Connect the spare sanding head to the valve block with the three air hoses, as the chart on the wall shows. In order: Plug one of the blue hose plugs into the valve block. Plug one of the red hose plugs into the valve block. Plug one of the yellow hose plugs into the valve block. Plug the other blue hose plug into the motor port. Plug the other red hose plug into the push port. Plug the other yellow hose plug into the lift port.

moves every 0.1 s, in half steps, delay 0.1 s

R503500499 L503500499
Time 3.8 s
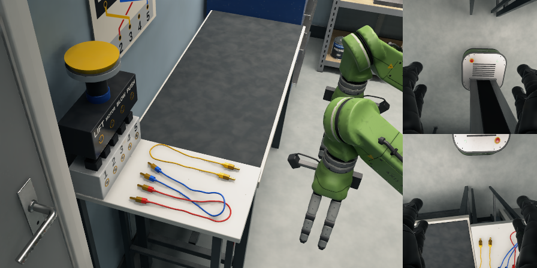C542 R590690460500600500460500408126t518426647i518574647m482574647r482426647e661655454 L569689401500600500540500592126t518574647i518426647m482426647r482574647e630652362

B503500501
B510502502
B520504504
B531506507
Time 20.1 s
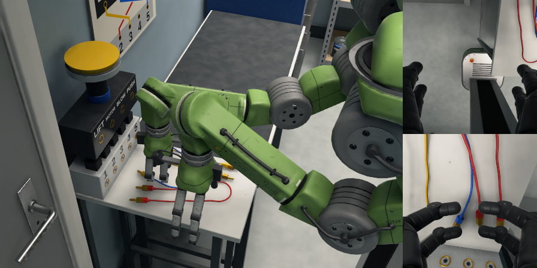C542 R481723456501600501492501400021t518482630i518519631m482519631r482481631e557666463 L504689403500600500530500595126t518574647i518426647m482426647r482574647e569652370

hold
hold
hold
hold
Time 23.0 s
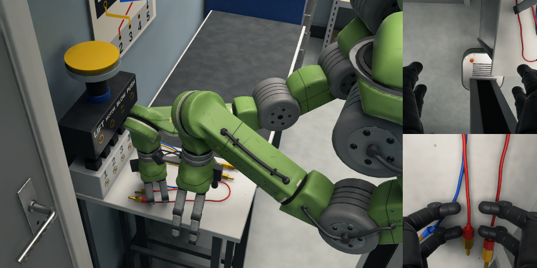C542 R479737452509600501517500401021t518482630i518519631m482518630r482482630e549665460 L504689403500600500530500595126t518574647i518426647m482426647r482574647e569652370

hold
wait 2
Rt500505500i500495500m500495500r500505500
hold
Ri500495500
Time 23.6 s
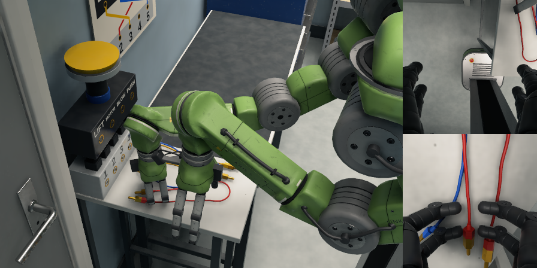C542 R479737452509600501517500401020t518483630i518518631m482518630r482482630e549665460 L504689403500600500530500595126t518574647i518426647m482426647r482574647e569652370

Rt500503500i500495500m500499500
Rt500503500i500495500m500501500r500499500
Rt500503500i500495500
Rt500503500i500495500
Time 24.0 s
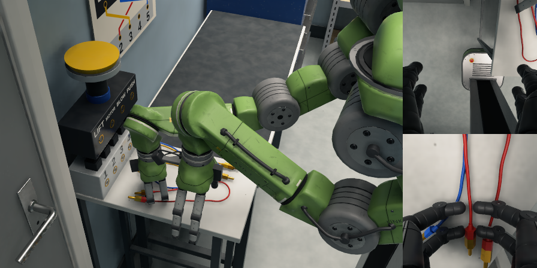C542 R479737452509600501517500402008t518488630i518512631m482515630r482486630e549665460 L504689403500600500530500595126t518574647i518426647m482426647r482574647e569652370

Rt500503500i500495500r500499501
Rt500504500i500495500m500501501
Ri500495500
Rt500504500i500494500
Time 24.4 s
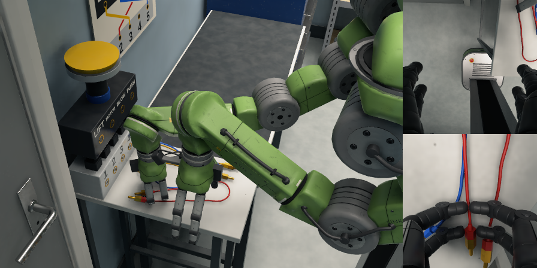C542 R479737452509600501517500402000t518491631i518507631m482516630r482485630e549665460 L504689403500600500530500595126t518574647i518426647m482426647r482574647e569652370

Rt500505499i500494499
Rt500504496i500492495m500495498r500505498
Rt500513490i500480484m500482490r500518490
Rt500520482i500471472m500472480r500528480
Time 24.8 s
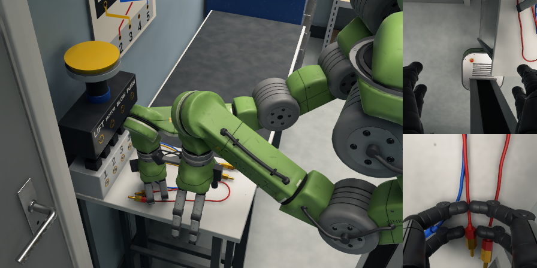C542 R479737452509600501517500401000t518491632i518506632m482515629r482486630e549665460 L504689403500600500530500595126t518574647i518426647m482426647r482574647e569652370

Rt500522481i500469469m500471478r500529477
Ri500469470m500472479r500528478
Rt500521482i500469471m500473480r500528479
hold
hold
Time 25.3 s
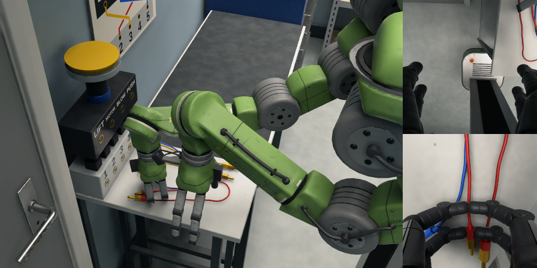C542 R479737452509600501517500402000t519492631i518505631m482513628r482488628e549665460 L504689403500600500530500595126t518574647i518426647m482426647r482574647e569652370

R504472501501504498500
R499446504500512500500
R480444516501540504500m500472480
R464462526500566506500
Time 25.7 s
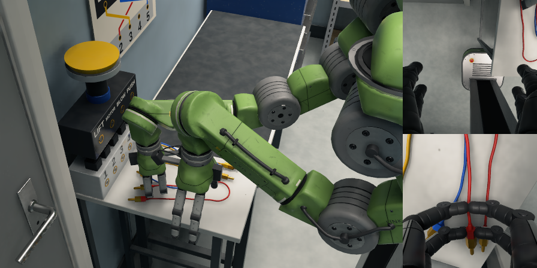C542 R478730452508600501510500401000t519492631i518505631m482513628r482488628e550664460 L504689403500600500530500595126t518574647i518426647m482426647r482574647e569652370

R453484528501562504500
R454500525501544503500t500522482
R470504515501524503500m500472479
hold
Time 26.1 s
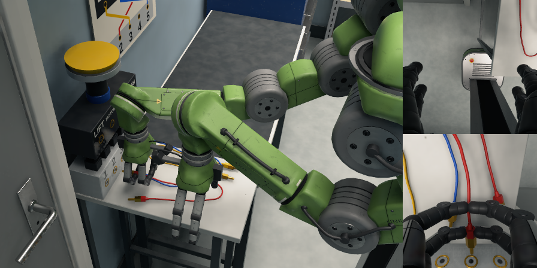C542 R468728457506600499471500404000t519492631i518505631m482512629r482488629e543661462 L504689403500600500530500595126t518574647i518426647m482426647r482574647e569652370

R504498499499500502500
hold
hold
hold
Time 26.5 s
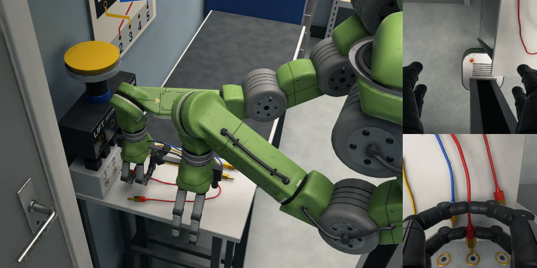C542 R468727457505600498470500405000t519493631i518505631m482512629r482488629e542661463 L504689403500600500530500595126t518574647i518426647m482426647r482574647e569652370

R499500502
hold
hold
hold
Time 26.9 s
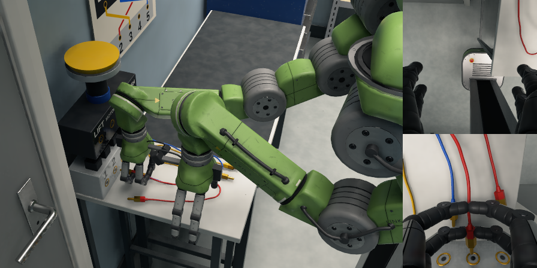C542 R468728458505600498470500405000t519493631i518505631m482512629r482488629e542661463 L504689403500600500530500595126t518574647i518426647m482426647r482574647e569652370

R492500499500504500500
R481502500500506500500
R478500503501504503500
R484500505503502505500
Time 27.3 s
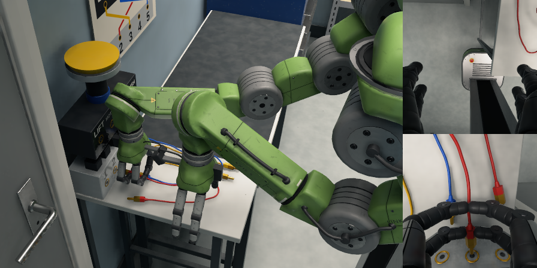C542 R466728458505600498468500405000t519493631i518505631m482512629r482488629e539659463 L504689403500600500530500595126t518574647i518426647m482426647r482574647e569652370

R491498503503500509500
R495494503503500511500
R497494501501500509500
Ri500468471r500529478
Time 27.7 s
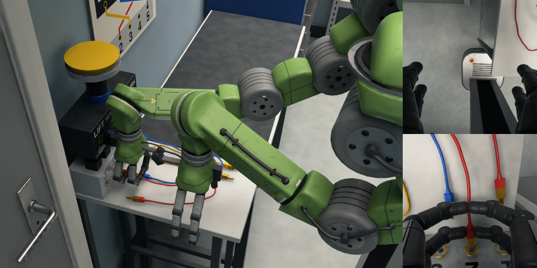C542 R463728458499600500467500406000t519493631i518505631m482512629r482488629e540660462 L504689403500600500530500595126t518574647i518426647m482426647r482574647e569652370

R499496502
Rm500472477r500529477
Rt500522481i500468470m500471477
R497496501
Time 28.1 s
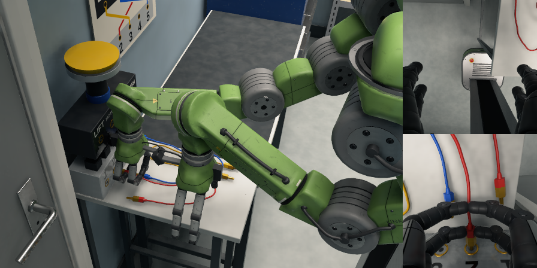C542 R463728458499600500467500405000t519493631i518505631m482512630r482488630e541660462 L504689403500600500530500595126t518574647i518426647m482426647r482574647e569652370

R490496505
R482496509
R473496512
R471496511
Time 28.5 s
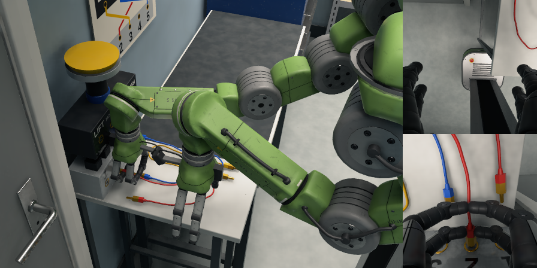C542 R461728459499600500467500406000t519493631i518505631m482512630r482488630e539659463 L504689403500600500530500595126t518574647i518426647m482426647r482574647e569652370

R473492510
hold
hold
hold
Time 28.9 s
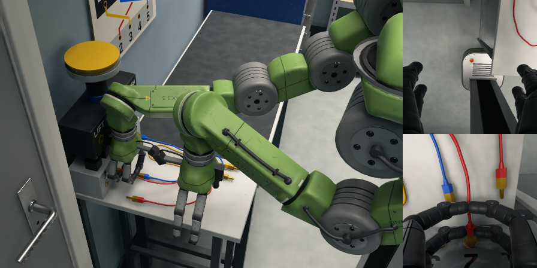C542 R459728459499600500467500406000t519493631i518505631m482512630r482488630e536657463 L505689403500600500530500595126t518574647i518426647m482426647r482574647e569652370

hold
R492496506
R497496503
R504496501
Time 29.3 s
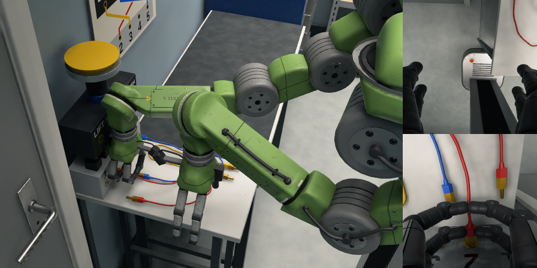C542 R459728459498600500467500405000t519493631i518505631m482512630r482488630e536657463 L505689403500600500530500595126t518574647i518426647m482426647r482574647e569652370

R509496499
hold
hold
hold
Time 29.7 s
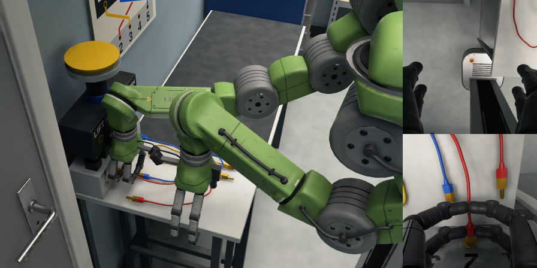C542 R459728459498600500467500405000t519493631i518505632m482512630r482488630e538659463 L503690403500600500530500595126t518574647i518426647m482426647r482574647e569652370

R507498498
hold
hold
R504498501
hold
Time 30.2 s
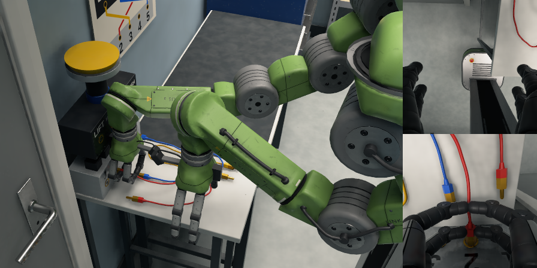C542 R459728459498600500467500405000t519493631i518505632m482512630r482488630e538658463 L504689403500600500530500595126t518574647i518426647m482426647r482574647e569652370

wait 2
R504498499t500521482i500470472m500472478r500528478
Rt500512489i500482484m500481487r500518487
Rt500497497i500502496m500497498r500502498
Rt500489500i500513499m500506501r500493501
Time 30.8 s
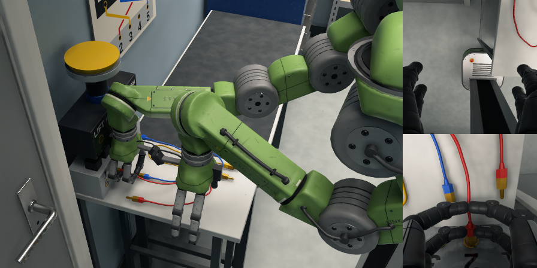C542 R459728459498600500467500405000t519492631i518505632m482512630r482488630e537658463 L504689403500600500530500595126t518574647i518426647m482426647r482574647e569652370

Rt500489500i500515500m500507501r500492501
Ri500514501m500507501r500492501
Rt500497500i500506501r500496501
Ri500501500m500501500r500499500
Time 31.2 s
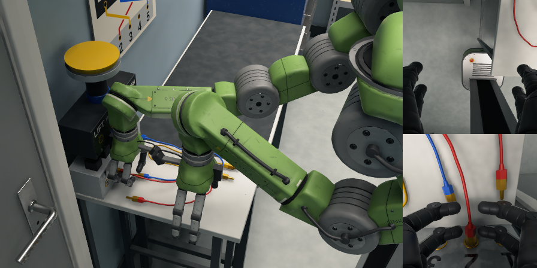C542 R460728459498600500467500406022t519481631i518519630m482519631r482481631e538658463 L504689403500600500530500595126t518574647i518426647m482426647r482574647e569652370

Rm500499500r500501500
Ri500499500
R509488499500498500500
R527466494500492500500
R551456492500480500500
